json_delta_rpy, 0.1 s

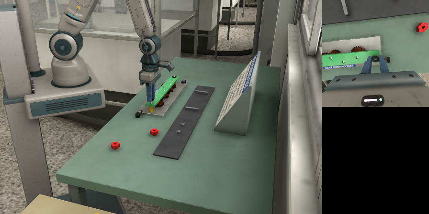R 354 -164 75, 0 0 -100, -67 -75 0, 21. Base. Camera -75 -1343 632, 34 84 -43, 93 -37 0

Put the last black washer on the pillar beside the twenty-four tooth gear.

{"arm": {"position": {"x": 0.1, "y": -0.1, "z": -2.2}, "grip": 0.00}}
